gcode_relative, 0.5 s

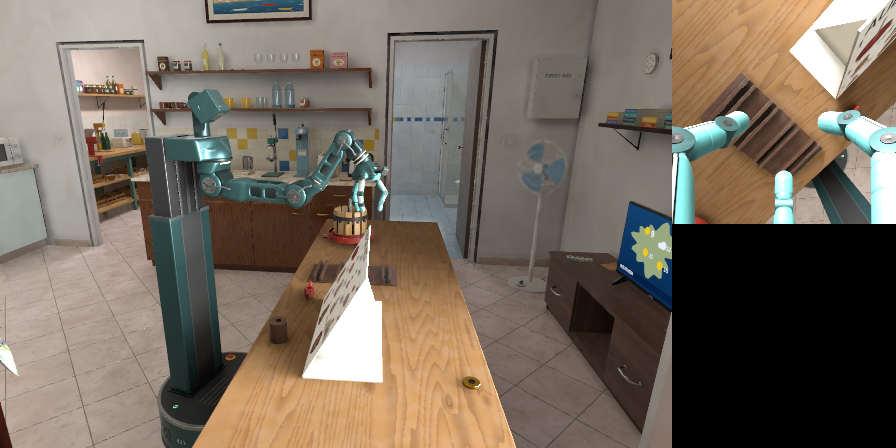R 679 28 292, 9 -18 -98, -87 -50 1, 71, tips 0 -44 153, 38 22 152, -38 22 152. Base. Camera 1108 -1302 635, -36 89 -28, 93 38 0

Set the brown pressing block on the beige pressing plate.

G91 G1 X-40.4 Y-120.5 Z-10.6 A6.7 B-6.4 C-18.3 S71.9
